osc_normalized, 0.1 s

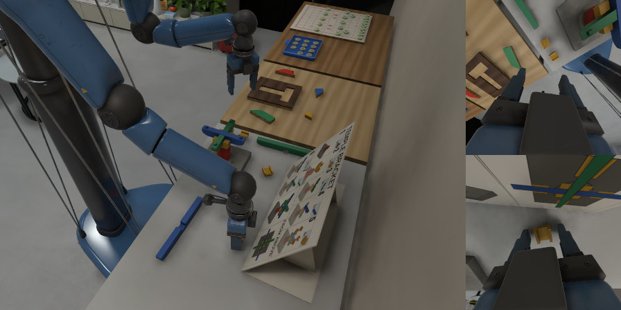R 511 -235 17, 0 0 -100, 6 -100 0, 57. L 421 216 205, 0 0 -100, -82 -57 0, 70. Base. Camera 590 -707 842, -14 68 -72, 97 22 2

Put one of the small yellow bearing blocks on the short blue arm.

[0.000, 0.000, 0.000, 0.000, 0.000, 0.000, 0.59, 0.000, 0.000, 0.000, 0.000, 0.000, 0.000, -0.48, 0.000, 0.000, 0.000]
